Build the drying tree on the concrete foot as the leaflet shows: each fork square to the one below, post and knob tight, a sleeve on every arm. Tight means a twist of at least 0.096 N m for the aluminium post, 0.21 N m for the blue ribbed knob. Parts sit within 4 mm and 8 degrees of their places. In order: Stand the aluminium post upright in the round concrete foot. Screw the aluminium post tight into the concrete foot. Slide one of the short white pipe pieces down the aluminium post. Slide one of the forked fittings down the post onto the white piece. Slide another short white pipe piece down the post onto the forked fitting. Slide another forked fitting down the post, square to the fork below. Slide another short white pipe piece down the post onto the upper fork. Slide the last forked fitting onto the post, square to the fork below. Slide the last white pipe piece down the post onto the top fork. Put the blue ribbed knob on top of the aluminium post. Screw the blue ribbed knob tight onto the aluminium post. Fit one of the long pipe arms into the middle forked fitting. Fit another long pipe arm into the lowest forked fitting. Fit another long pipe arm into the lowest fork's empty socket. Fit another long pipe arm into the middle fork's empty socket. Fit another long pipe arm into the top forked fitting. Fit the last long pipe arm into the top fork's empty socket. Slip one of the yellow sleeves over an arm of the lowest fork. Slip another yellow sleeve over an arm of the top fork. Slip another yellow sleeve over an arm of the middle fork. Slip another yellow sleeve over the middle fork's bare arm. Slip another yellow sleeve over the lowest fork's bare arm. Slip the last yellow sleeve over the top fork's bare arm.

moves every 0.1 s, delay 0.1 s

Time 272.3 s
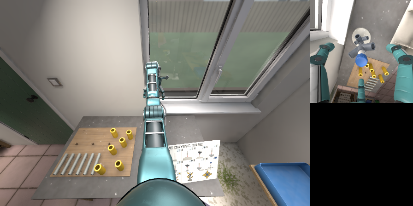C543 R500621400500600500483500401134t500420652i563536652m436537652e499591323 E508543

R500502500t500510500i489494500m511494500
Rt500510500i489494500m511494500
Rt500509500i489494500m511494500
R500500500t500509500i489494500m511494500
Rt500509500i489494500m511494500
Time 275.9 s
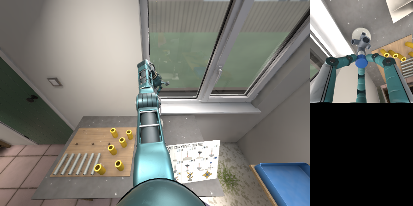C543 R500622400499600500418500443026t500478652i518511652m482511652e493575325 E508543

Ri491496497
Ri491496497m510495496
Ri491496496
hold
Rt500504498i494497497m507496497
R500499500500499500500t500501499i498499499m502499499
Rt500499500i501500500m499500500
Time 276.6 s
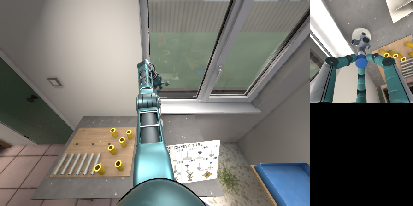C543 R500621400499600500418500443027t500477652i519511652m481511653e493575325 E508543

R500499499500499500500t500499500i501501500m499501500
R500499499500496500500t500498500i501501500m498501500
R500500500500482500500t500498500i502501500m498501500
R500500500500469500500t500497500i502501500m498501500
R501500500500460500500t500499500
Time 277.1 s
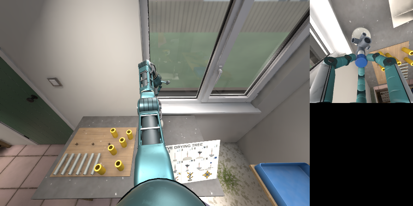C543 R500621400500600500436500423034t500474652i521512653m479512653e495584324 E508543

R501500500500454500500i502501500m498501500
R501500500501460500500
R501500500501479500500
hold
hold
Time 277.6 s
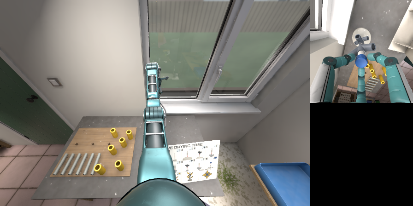C543 R500621400500600501484501401037t500474652i523513653m477513653e499592322 E508543

hold
hold
R501500499
R501501499
hold
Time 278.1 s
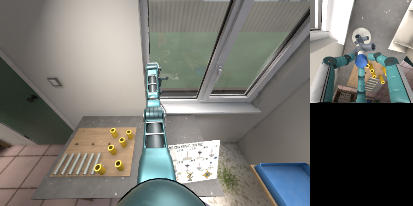C543 R500621400500600500483500401037t500474652i523513653m477513653e499592322 E508543

hold
hold
Rt500504501i495497500m505497500
hold
Rt500505500i495497500m505497500
Rt500501499i495497499m506497499
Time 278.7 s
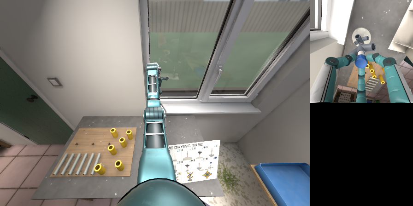C543 R500621400500600501483500401028t500477653i519511653m481511653e499592322 E508543

Rt500504498i497498498m504498498
Rt500508497i492495496m509495496
Rt500512495i487493493m513492493
Rt500513495i486492493m515491492
Rt500512495
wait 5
R500499499499510500500
R500499499499531500500
R500499500500544500500
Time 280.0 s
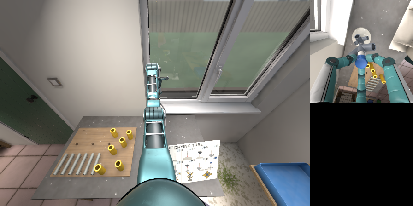C543 R500622399500600500471499404025t500478652i518510652m482510653e497590323 E508543

R500499499500544500500
R499499499500540499500
R500499500500527499500
R500499499500511500500
R500499499
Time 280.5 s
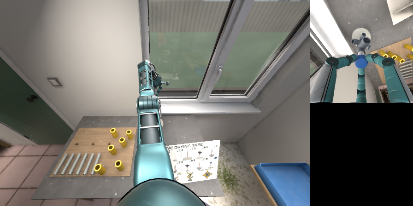C543 R501622399500600500418500443025t500479652i518510652m482510653e493576325 E508543

hold
Rt500510496i488493494m513492493
Rt500504498i494497497m506496497
R500499500500499500500t500499500i501500500m499500500
Rt500499500
R500499500500499500500t500499500i501501500m499501500
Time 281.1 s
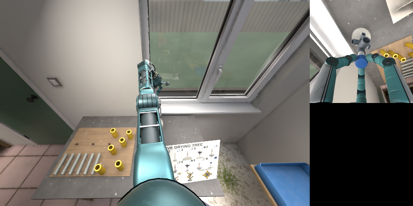C543 R500622400500600500418500443029t500477652i519511653m480511653e493576325 E508543

R500500500500489500500t500498500i502501500m499501500
R500500500500475500500t500497500i503502500m497502500
R500500499500468500500
R501500499500461500500i502501500
R501501499500454500500
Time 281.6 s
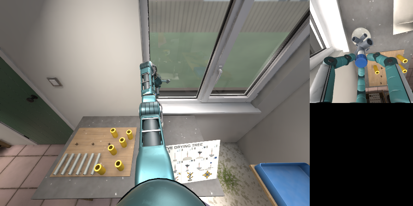C543 R500621399500600500453500412036t500474653i522513653m477513653e496589323 E508543

R501500500501465500500
R501499501501485500500m500500499
hold
hold
Rt500501500i499499500m501500500
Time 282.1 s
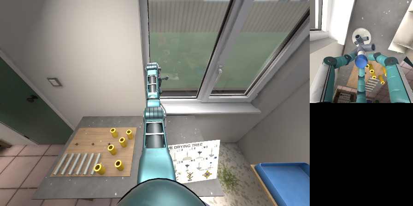C543 R500621400500600501483501401036t500474652i523513653m477513652e499592322 E508543

Rt500505500i495497500m504498500
hold
Rt500505500i495497500m504498500
Rt500500499i499500500m501499500
Rt500504498i495497497m505497498
Rt500508496i489494494m510494495
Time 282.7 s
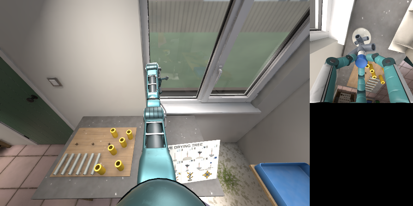C543 R500621400500600501483501401029t500477652i519511653m480511653e499592322 E508543

Rt500512495i485492492m514492493
Ri486492493m513493494
R500499499
R500499499500501500500
R500499499499516501500
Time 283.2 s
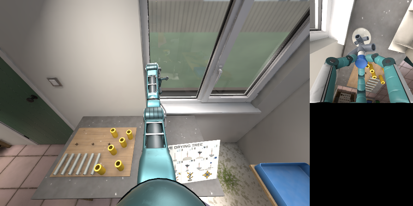C543 R500622400500600501483501402026t500479652i518510652m481511652e499592322 E508543

R500499499499537501500
R499499499500545500500
R499499500500543499500
R499499500500537499500
R500499499500522499500
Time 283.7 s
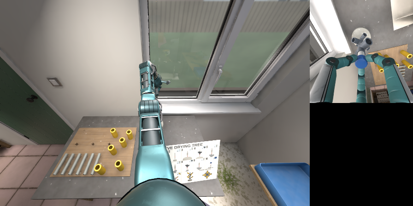C543 R501622400500600500422500438025t500479652i517510652m481511652e493579325 E508543

R500499499500508500500
hold
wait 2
Ri488493494m513492493
R499498500
hold
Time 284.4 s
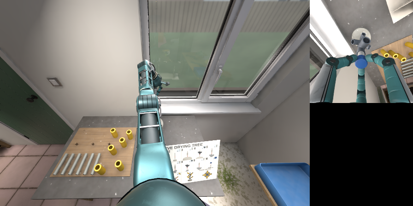C543 R501622399500600500418500443025t500479652i517510652m481511652e493576325 E508543

hold
R499498500500500500500t500507497i491495495m510494495
R499498500500499500500t500502499i497498499m503498499
Rt500499500i501500500m499500500
R499498499500497500500t500499500m499501500
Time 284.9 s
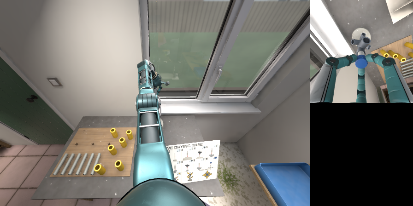C543 R500622400500600500418500442027t500478652i518511652m481511652e493576325 E508543

R499499499500486500500t500499500i501501500m499501500
R500500500500474500500t500498500i501501500m498501500
R500501500500467500500i501501499
R501501499500460500500t500499499
R501500499500456500500
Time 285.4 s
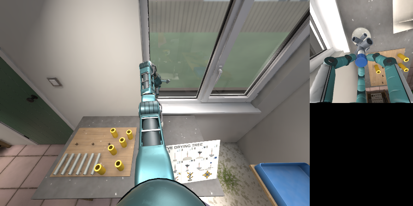C543 R500621400500600500449500414033t500475652i521512652m478513652e497589323 E508543

R501500500500469500500
R501500500500488501500
R500500500500498501500t500500501i502501501
Rt500499501
Rm499500500
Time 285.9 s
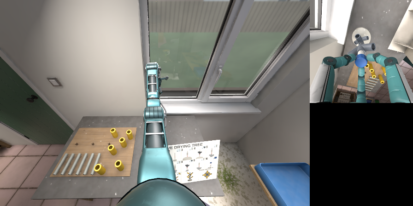C543 R500621400500600500484500401034t500474652i522513652m478513652e499591322 E508543

hold
R501501500
hold
R501501500
hold
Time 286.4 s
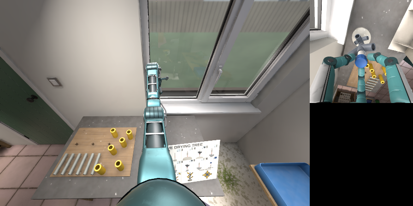C543 R500621400500600500483500401036t500474652i523513653m477513653e499592322 E508543

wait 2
Rt500504500i495497500m504497500
hold
Rt500504500i495497500m505497500
Rt500499500i495497500m505497500
Rt500502499i496498498m504498498
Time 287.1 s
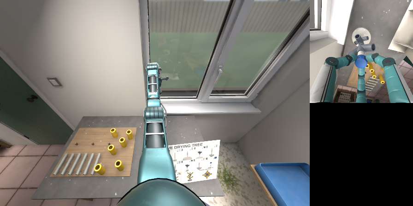C543 R501621400500600500483500401028t500476653i518511653m481511653e500592322 E508543

Rt500507497i491495495m508495495
Rt500511496i487492493m513492493
Rt500511496i487492493m514492493
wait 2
R500499500500510500500
R500499499500531500500
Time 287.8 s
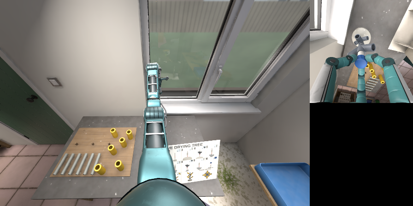C543 R501622400500600500481500402025t500479652i517510652m481511652e499591322 E508543

R499499499500544500500
R499499500500544500500
R499499500500540499500
R500499500500528499500
hold
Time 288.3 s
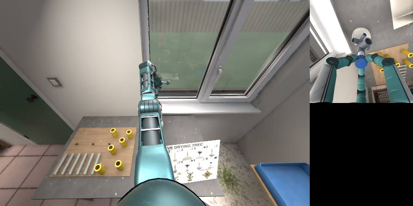C543 R500622399500600500421500439025t500479652i517510652m481511652e493577325 E508543

hold
Rt500508497i488493494m512493494
R500499500500499500500t500504499i495497498m506497498
Rt500499500i501500500m499500500
R500499500500498500500
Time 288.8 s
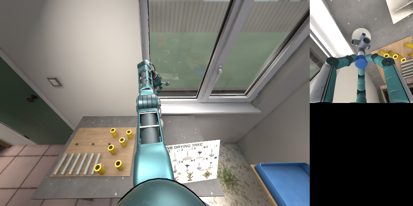C543 R500622399500600500419500442026t500478652i518510652m481511653e493577325 E508543

R500499500500486500500t500498500i501501500m499501500
R500500500500473500500t500498500i501501500m499501500
R500500500500466500500t500497499i502501499m498501499
R500501499500458500500
R501501499500456500500t500499500
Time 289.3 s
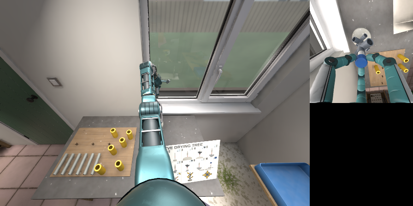C543 R500621400500600500450500413033t500475652i521512652m478512652e497590323 E508543

R501500500500471500500i502501500m499501500
Rt500500501
R500500500500499501500
Rt500499500
hold
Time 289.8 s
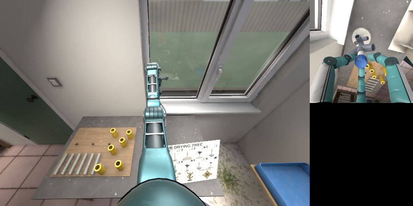C543 R500621400500600500483500401036t500474652i522513652m477513652e499592322 E508543

hold
Rt500502500i498499500m501499500
Rt500504500i496498500m503498500
Rt500504500
Rt500504500i496498500m503498500
